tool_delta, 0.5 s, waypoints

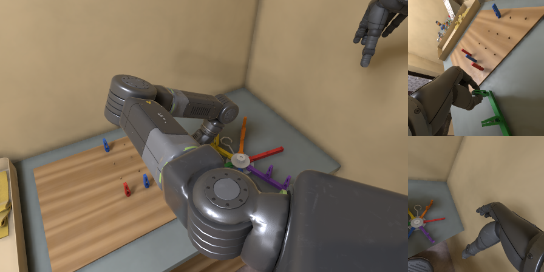R 348 236 526, 0 100 -1, 33 1 94, 96, tips 15 -12 123, 21 106 124, 4 106 125, -13 107 122, -28 104 102. L -12 671 562, 8 99 -13, 93 -2 37, 3, tips 15 -33 124, 17 -56 126, 7 -45 62, -10 -42 56, -22 -42 51. Base. Camera 741, 3 69 72, 100 -4 0

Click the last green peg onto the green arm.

R500500500 L502500506500500500497t502490497i502511496m500500500r500501500l501500500 B500500500
